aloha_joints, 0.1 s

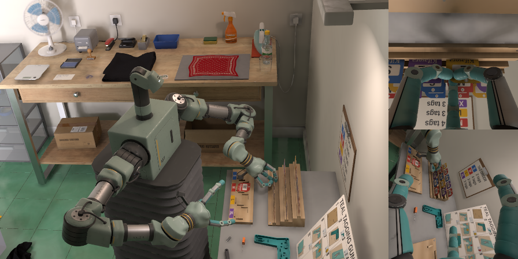R joints -25 100 11 124 -5 39 132, 403 -220 278, 31 93 -20, 89 -21 40, 142, tips 0 -82 147, 71 41 147, -71 41 147. L joints 58 44 -83 133 63 -128 82, 491 217 48, 68 20 -71, -58 73 -35, 1, tips 0 9 133, 9 -5 133, -6 -4 145. Torso joints 354. Base. Camera 875 -1336 1383, -36 75 -55, 92 38 -8
[1.019, 0.760, -1.452, 2.314, 1.108, -2.226, 1.429, 0.01, 0.000, 0.009, 0.133, 0.009, -0.005, 0.133, -0.006, -0.004, 0.145, -0.436, 1.750, 0.189, 2.163, -0.094, 0.682, 2.299, 1.00, 0.000, -0.082, 0.147, 0.071, 0.041, 0.147, -0.071, 0.041, 0.147, 0.354, 0.000, 0.000, 0.000]

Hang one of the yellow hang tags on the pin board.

[1.034, 0.762, -1.441, 2.328, 1.147, -2.252, 1.442, 0.00, 0.000, 0.009, 0.133, 0.009, -0.005, 0.132, -0.002, -0.002, 0.143, -0.436, 1.750, 0.189, 2.163, -0.094, 0.682, 2.299, 1.00, 0.000, -0.082, 0.147, 0.071, 0.041, 0.147, -0.071, 0.041, 0.147, 0.354, 0.000, 0.000, 0.000]
